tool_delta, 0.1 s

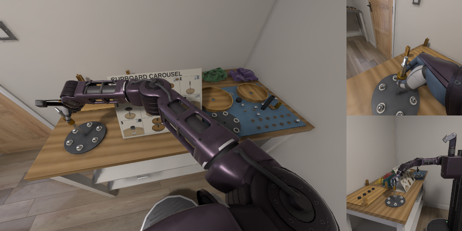R -446 374 314, -41 86 -30, -59 0 80, 8, tips 12 24 104, 13 53 105, 5 38 53, -9 35 47, -18 35 43. Base. Head -26 49. Camera 523, 0 75 66, 100 0 0

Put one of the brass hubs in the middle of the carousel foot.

R482500532500500500492t502515495i503485495m500500500r500499501l500500500 B500500500
